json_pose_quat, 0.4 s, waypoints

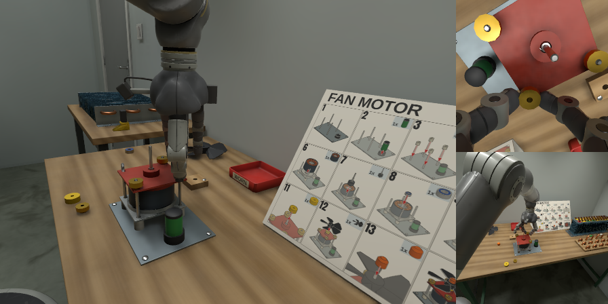R 485 -456 917, 3 3 -100, 62 78 5, 18, tips 0 -25 175, 30 92 177, 0 16 178, -30 92 177. Camera 223 -852 1111, 66 67 -33, 73 -69 5
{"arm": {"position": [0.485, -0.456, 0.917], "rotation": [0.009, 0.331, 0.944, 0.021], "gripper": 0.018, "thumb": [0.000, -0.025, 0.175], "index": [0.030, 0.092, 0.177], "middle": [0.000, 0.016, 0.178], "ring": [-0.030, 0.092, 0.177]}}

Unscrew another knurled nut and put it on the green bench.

{"arm": {"position": [0.503, -0.475, 0.924], "rotation": [0.009, 0.335, 0.942, 0.021], "gripper": 0.003, "thumb": [0.000, -0.012, 0.171], "index": [0.030, 0.093, 0.176], "middle": [0.000, -0.004, 0.169], "ring": [-0.030, 0.093, 0.176]}}
